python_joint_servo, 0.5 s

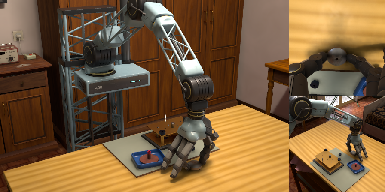R joints -8 52 -10 73 10 56 83, 883 34 25, 0 1 -100, 5 -100 -1, 44, tips 0 -35 176, 30 111 168, 0 33 177, -30 110 169. Torso joints 469. Camera 1799 -636 699, -83 43 -35, 46 89 -1
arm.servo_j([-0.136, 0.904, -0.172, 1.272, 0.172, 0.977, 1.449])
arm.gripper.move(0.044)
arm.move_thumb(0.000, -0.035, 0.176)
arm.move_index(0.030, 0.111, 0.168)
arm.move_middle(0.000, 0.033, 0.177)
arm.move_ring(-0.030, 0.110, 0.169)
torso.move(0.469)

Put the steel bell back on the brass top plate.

arm.servo_j([-0.163, 0.756, -0.191, 1.345, 0.155, 1.051, 1.462])
arm.gripper.move(0.029)
arm.move_thumb(0.000, -0.027, 0.174)
arm.move_index(0.030, 0.099, 0.175)
arm.move_middle(0.000, 0.023, 0.175)
arm.move_ring(-0.030, 0.102, 0.174)
